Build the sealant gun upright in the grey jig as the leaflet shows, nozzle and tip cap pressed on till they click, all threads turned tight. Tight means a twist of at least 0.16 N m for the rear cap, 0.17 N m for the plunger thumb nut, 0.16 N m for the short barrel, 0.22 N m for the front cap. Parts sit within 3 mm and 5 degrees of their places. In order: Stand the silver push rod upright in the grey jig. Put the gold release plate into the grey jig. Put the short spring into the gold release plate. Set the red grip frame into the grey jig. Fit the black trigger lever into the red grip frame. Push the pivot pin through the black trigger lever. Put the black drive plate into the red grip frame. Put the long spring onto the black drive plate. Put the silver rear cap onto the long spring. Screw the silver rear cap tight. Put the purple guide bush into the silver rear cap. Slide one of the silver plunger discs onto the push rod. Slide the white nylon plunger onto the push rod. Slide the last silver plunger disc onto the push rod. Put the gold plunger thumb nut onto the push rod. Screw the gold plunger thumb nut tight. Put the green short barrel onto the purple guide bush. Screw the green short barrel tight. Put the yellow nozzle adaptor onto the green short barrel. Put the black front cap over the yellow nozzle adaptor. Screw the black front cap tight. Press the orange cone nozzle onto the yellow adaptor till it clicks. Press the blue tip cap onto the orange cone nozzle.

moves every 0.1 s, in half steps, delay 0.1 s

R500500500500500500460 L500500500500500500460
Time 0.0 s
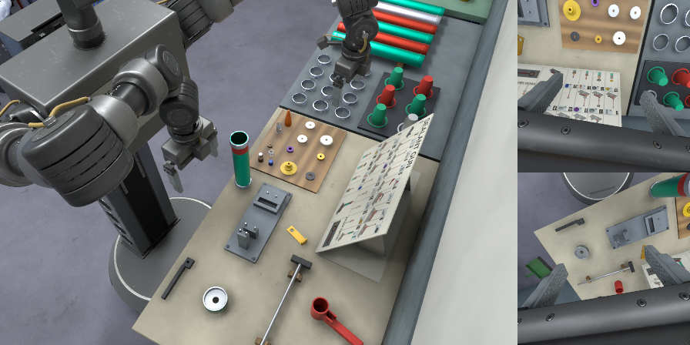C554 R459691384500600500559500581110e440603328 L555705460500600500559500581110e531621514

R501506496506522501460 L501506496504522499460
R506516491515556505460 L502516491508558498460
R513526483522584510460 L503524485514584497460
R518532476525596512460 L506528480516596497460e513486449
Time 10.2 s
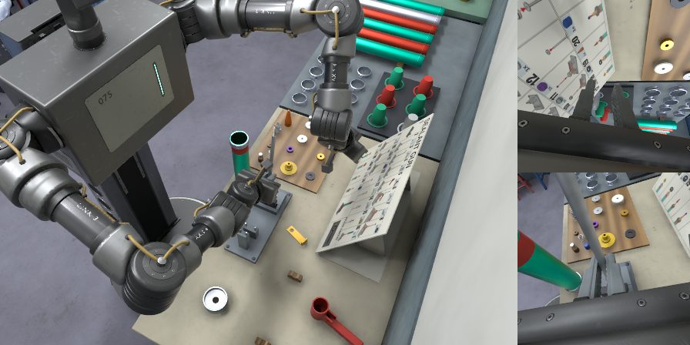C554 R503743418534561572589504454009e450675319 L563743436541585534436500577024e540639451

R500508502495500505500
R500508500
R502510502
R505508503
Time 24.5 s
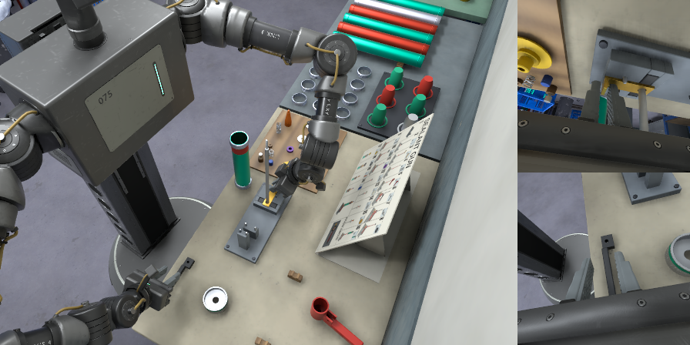C554 R433768355535564568589500455031e370680281 L503772426452584524454500411012e541670454

L518460499484506511500
L505476515468512523524
L494486534451514532500
L488490543440516536500
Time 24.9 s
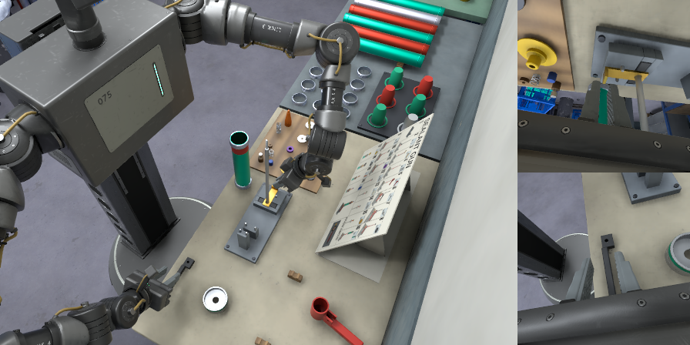C554 R433768355535564568589500454031e370680281 L506765426445582515450482415023e544666467

L484490552431514534500
L484488554427510524500
L487484558423504515500
L487484561424500507500
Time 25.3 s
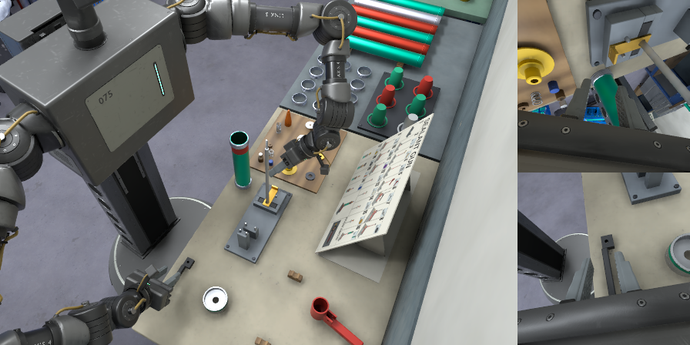C554 R433768355535564568589500455031e370680281 L503763436430569483451437440036e542669499

L490484565424494496500
L492484567426490484500
L495486568431486470500
L496490566437484459500
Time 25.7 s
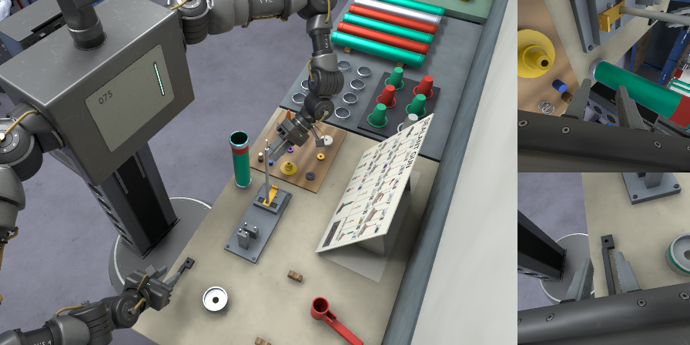C554 R433768355535564568589500455031e370680281 L501760448433557451450418473036e533670523

L500498561447484449500
L502504555458484439500
L503510548468486431500
L506516542477488425500
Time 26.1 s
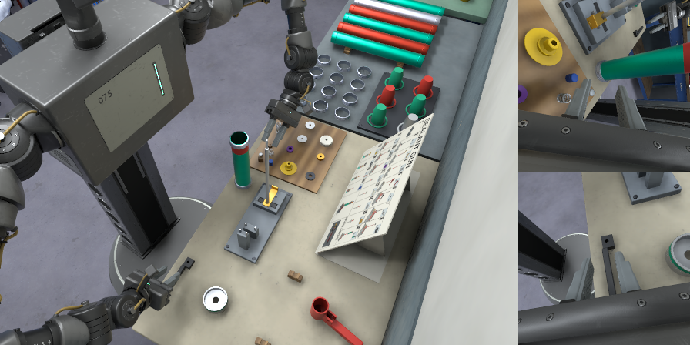C554 R433768355535564568589500455031e370680281 L501759462463552423421439496036e513665548

L508522531485492423500
L508526523493496424500
L507524513498498439500e496520499
L503516506500500459500
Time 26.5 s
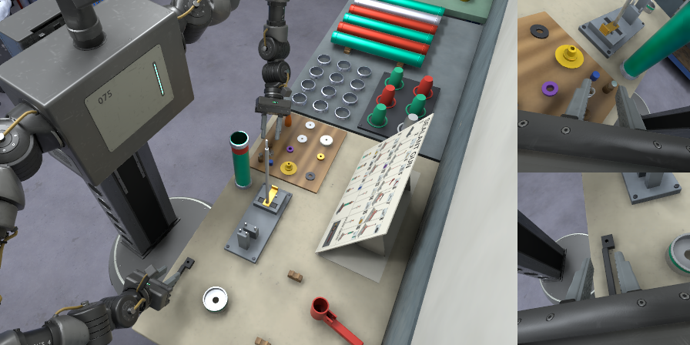C554 R433768355535564568589500454031e370680281 L502763467493556418402481496036e510666551

L500510502502500479500
hold
hold
hold
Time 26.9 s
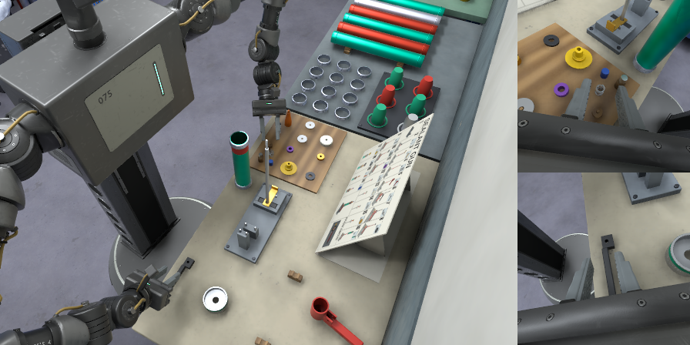C554 R433768355535564568589500455031e370680281 L502765468504558418400500496036e510668551

L501524485
L501546473498500500500
L502556469
L501546475
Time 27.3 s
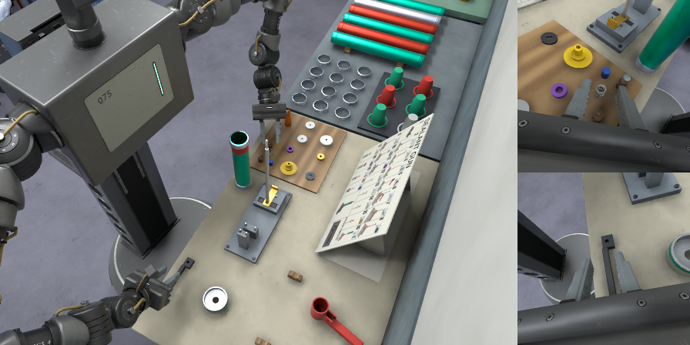C554 R433768355535564568589500454031e370680281 L502771465504557418400500496036e513676546

L499528486
hold
hold
L500498500500500500477
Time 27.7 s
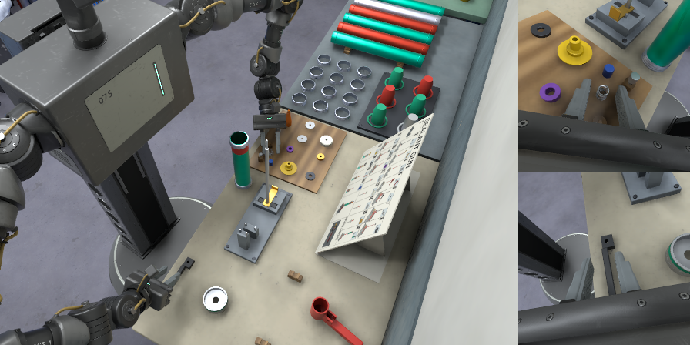C554 R433768355535564568589500455031e370680281 L502776462504557418400500495036e514680543

hold
hold
L500500500
hold
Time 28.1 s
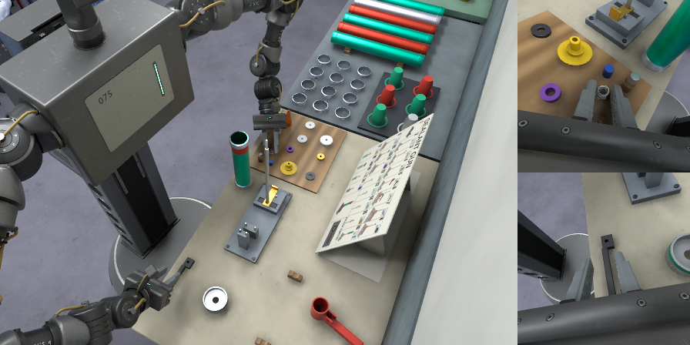C554 R433768355535564568589500455031e370680281 L502776462504557418400500495016e514680544

hold
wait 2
L500472498
L501442494500506500500
L501410482500522500500
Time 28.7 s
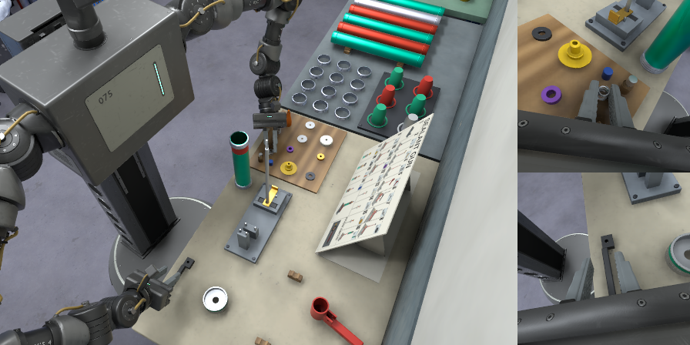C554 R433768355535564568589500455031e370680281 L503773462503557418400500496016e514679544

L499394465500538500500
L501384453500544500500
L502384445500546500500
L505386440500546500500
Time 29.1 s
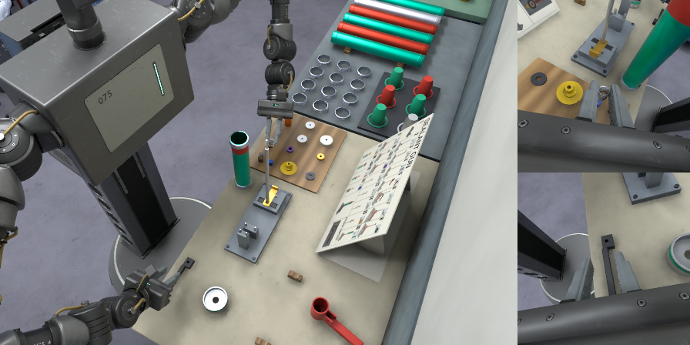C554 R433768355535564568589500454031e370680281 L503752455484557419402500520016e510664551

L506388436500546500500
L507388431500544502500
L507392429500542502500
L509394429500540500500
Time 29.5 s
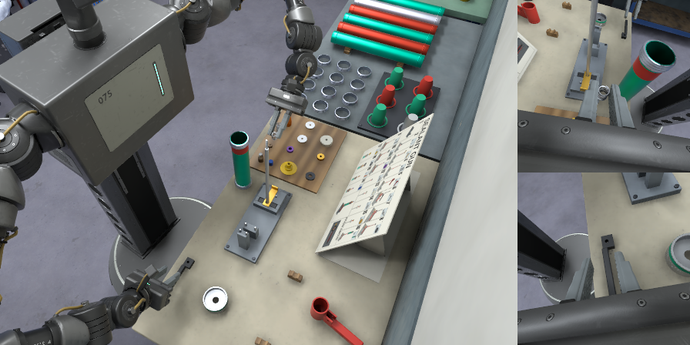C554 R433768356535564568589500454031e370680281 L504729442460557428413500549016e514661548

L509394431500540500500e574490419
L509392431500542500500e573478404
L510394433500542500500
L507408442500536500500
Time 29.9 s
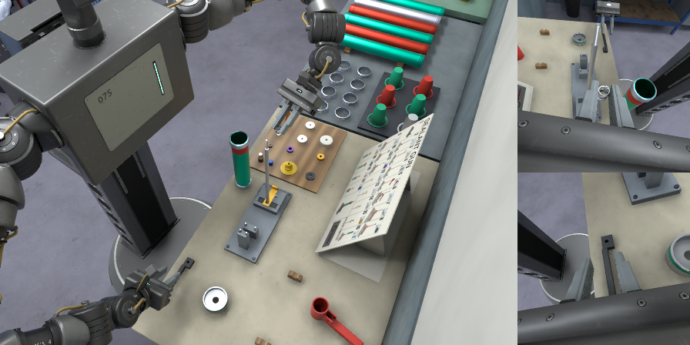C554 R433768356535564568589500455031e371680281 L506707428441557443430500572016e528659533

L505422452500530500500
L502446469500520500500
L503468483498512500500
L501486494
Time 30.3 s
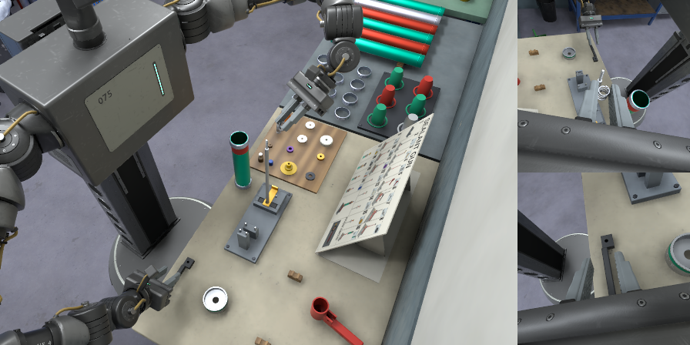C554 R433768355535564568589500455031e370680281 L507693419432557455445500583016e537654516

hold
L500500500500500500500
hold
hold
L477502484
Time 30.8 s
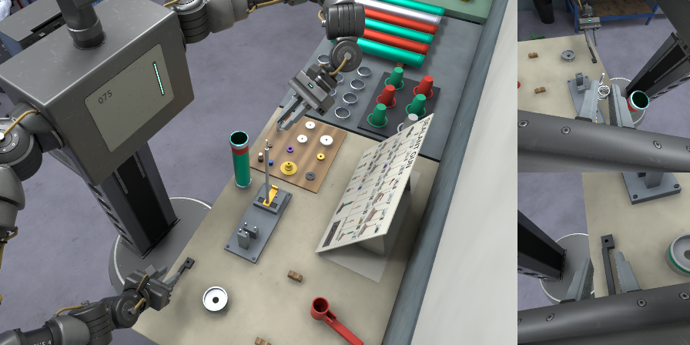C554 R433768355535564568589500455031e370680281 L507692419431557455446500584016e538653514

L458506471
L453508468
L465508476
L477508484
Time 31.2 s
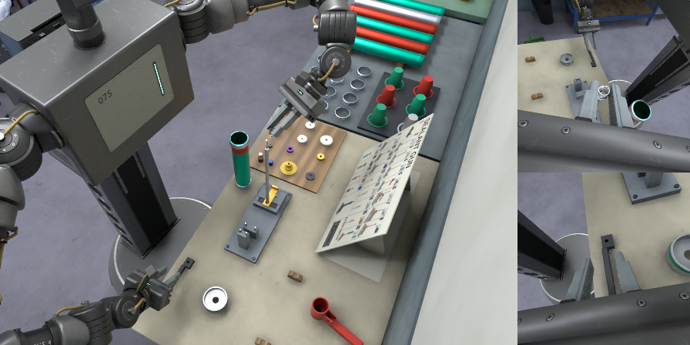C554 R433768355535564568589500454031e370680281 L500694414431557456446500584016e539654511

L486514492
L493536497
L498558500e502520498
L500556500
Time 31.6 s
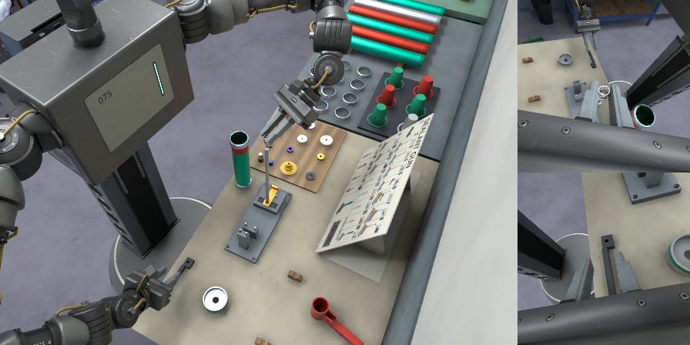C554 R433768355535564568589500455031e370680281 L498701412431557456446500584016e540658508

L500538500
L500518500
hold
hold
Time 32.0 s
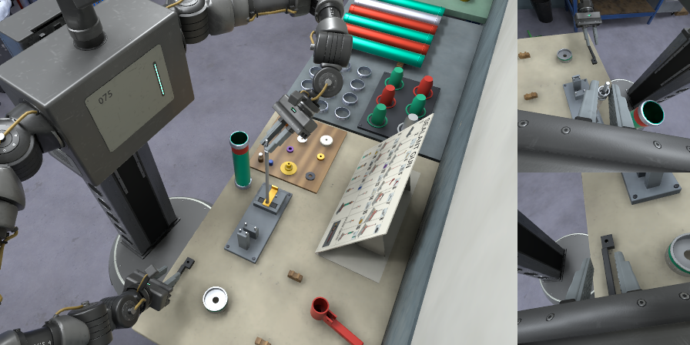C554 R433768355535564568589500454031e370680281 L498706412431557455446500584016e540660508

hold
L500534500
L500568500
L500594500
L500602500
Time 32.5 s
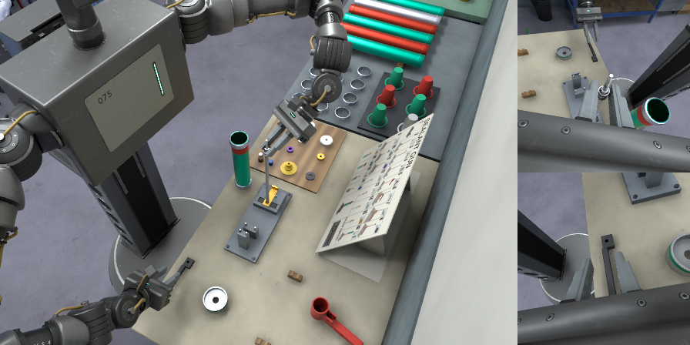C554 R433768355535564568589500454031e370680281 L497712412431557456446500584016e540663507

L500608500
L500608500e498544480
L500608502
L500608500
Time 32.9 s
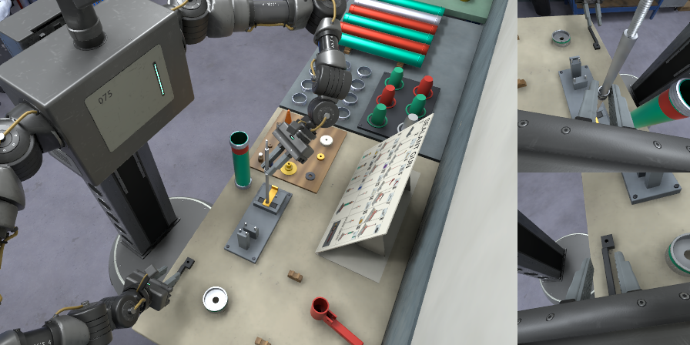C554 R433768355535564568589500454031e370680281 L498733412431557456446500584016e540673504

L500610500
L500606500
L500596500
L500584500
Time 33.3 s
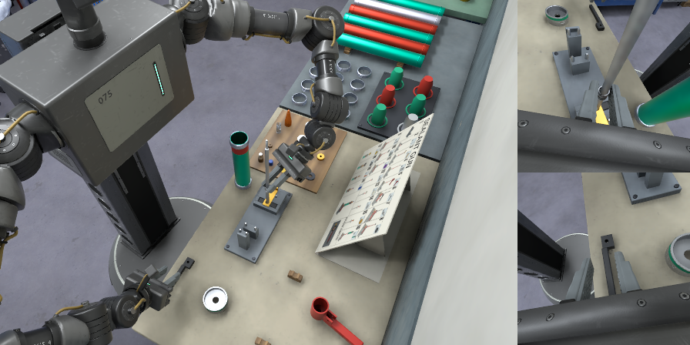C554 R433768355535564568589500454031e370680281 L498755412431557456446500584016e539683499

L500562500
L498542500502500500507
L500520500
hold
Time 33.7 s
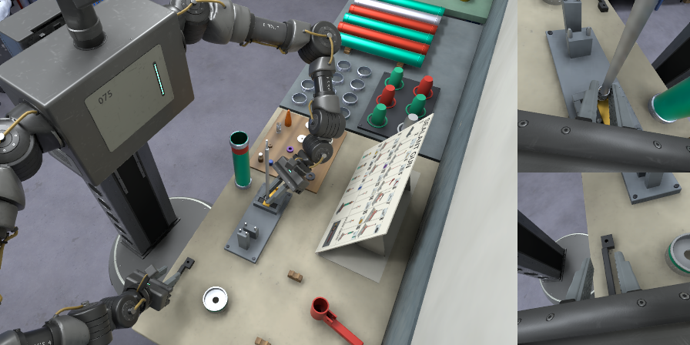C554 R433768355535564568589500454031e370680281 L497769412431557456446500584016e537691494

L500500500
hold
hold
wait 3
L519484513
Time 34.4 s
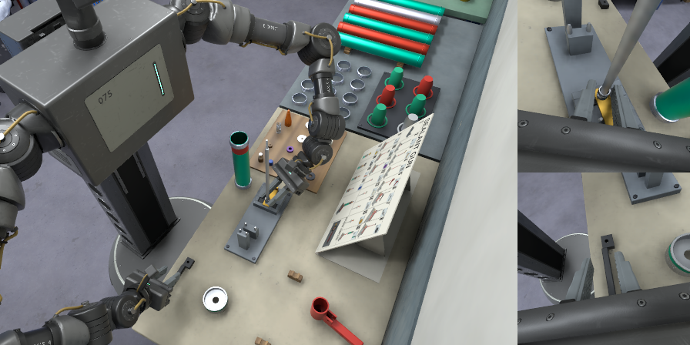C554 R433768355535564568589500455031e370680281 L497770412431557456446499584023e537691494

L539464521
L545442512499496496500
L537424493501490494540
L536404475505486493500
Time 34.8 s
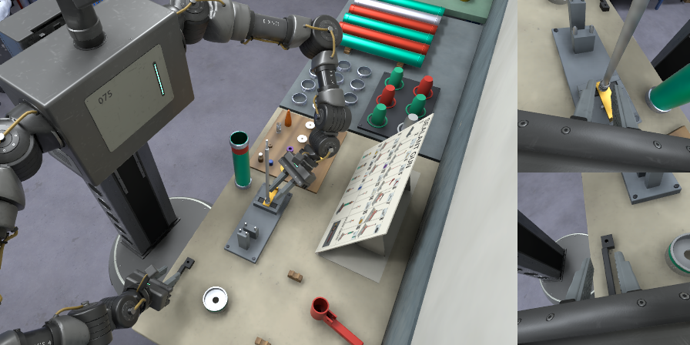C554 R433768355535564568589500455031e370680281 L504762414433558454444501583023e538684499

L540390464505484493500
L542388455504482491500
L545390449504478491500e512442500
L546394440504476491500e513446485
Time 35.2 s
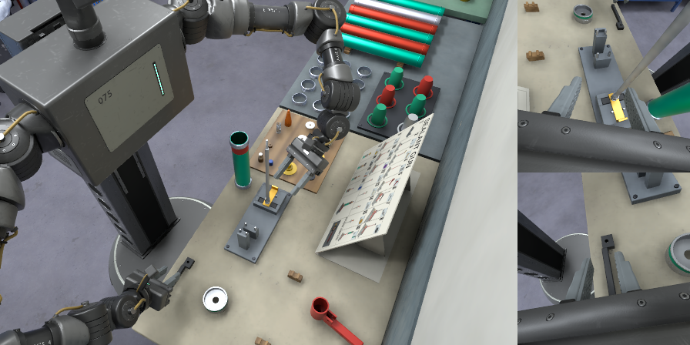C554 R433768355535564568589500455031e370680281 L511743408441563450436501577063e540675502

L546400430502474491500e514452475
L545412418501470494500e513464463
L544428410501468494500e511472453
L540448403499466496500e511482441
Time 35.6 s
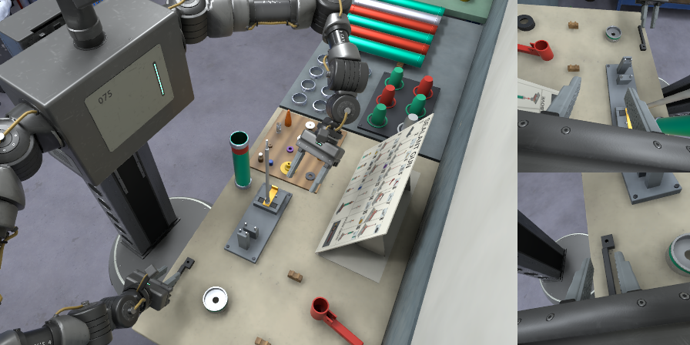C554 R433768355535564568589500455031e370680281 L522721392457567440421504561063e544664494

L537472397500464498500
L533498394498462498500
L527524395496462499500
L519550399496462501500
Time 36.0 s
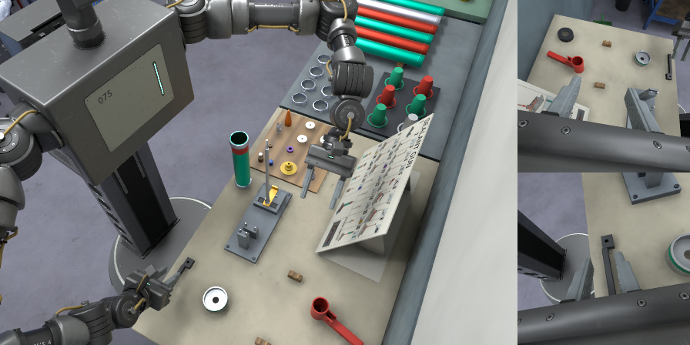C554 R433768355535564568589500455031e370680281 L529716374471568432410505543063e545664483

L514570402494464503500
L507588409494468503500
L503600418495470505500
L498608427495472505500
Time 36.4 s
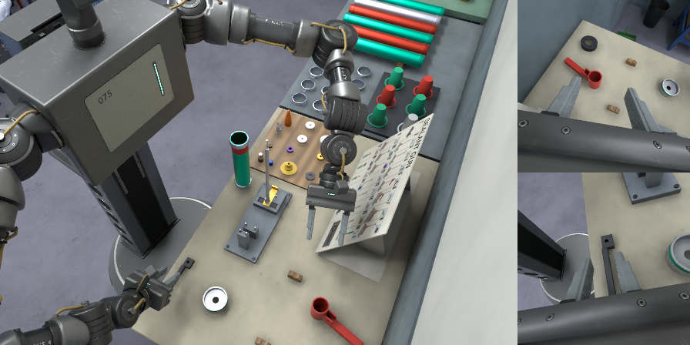C554 R433768355535564568589500454031e370680281 L532728354488565425402504520063e543675468

L494612436495474505500
L492602449494478503500
L494586458496482503500
L495560473498488500500
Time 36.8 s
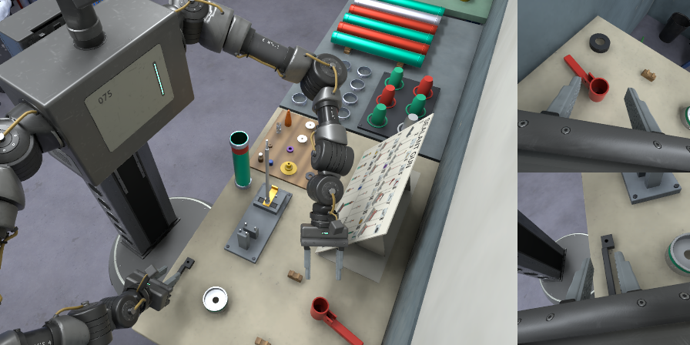C554 R433768355535564568589500454031e370680281 L532748340498562422400501502063e536691456

L497538484498494500500
L499518494
L500508500500498500500
hold
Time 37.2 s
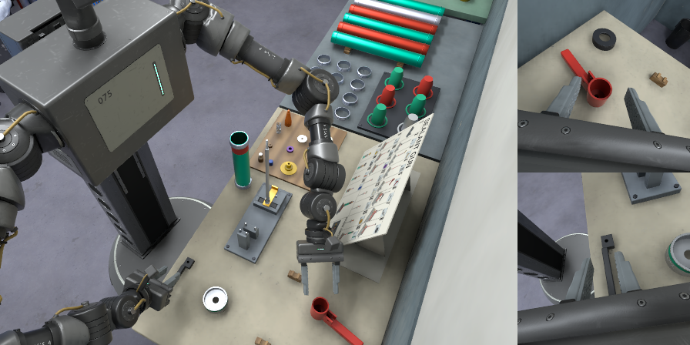C554 R433768355535564568589500455031e370680281 L531757336502562421400500497063e532697452

hold
hold
L502524487
L501546475
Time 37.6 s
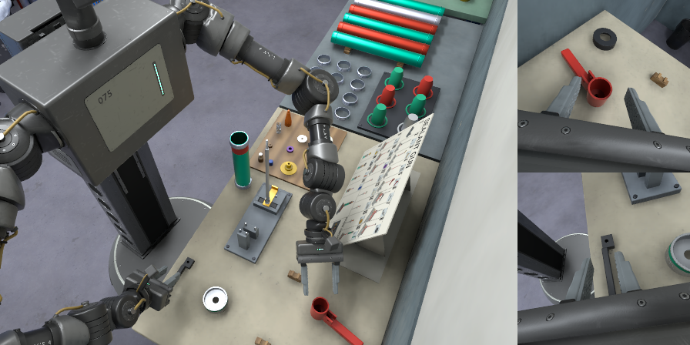C554 R433768355535564568589500455031e370680281 L531757336503562421400500496063e531697452

L501556471
L502546477
L502526487
hold
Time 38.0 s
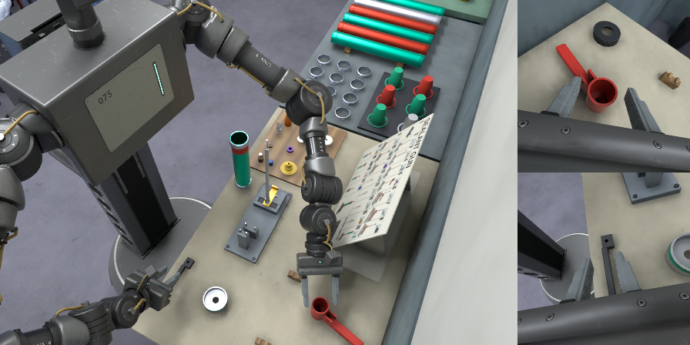C554 R433768355535564568589500454031e370680281 L532767331503562421400500496063e526702445

L500500502
L498500500500500500465
hold
L500500500
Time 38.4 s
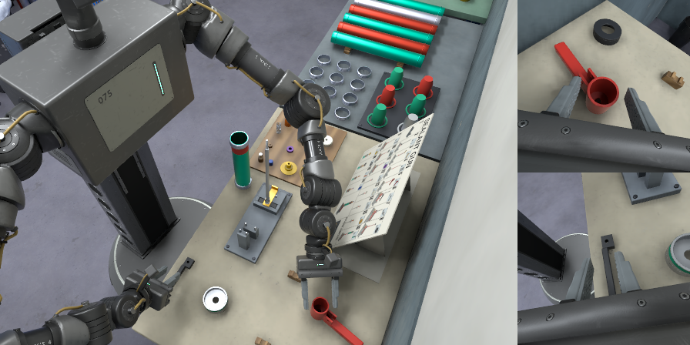C554 R433768355535564568589500455031e370680281 L532768331503562421400500496059e526702444

hold
hold
hold
L498472502500502498500
L493442507500504498500
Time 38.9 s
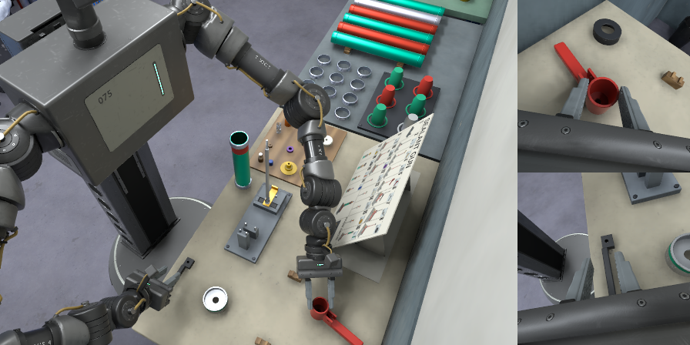C554 R433768355535564568589500455031e370680281 L532768331503562421400500496043e526702444

L478412525498516500500
L458400547498528500500
L451392562500534500500
L448390567500536500500
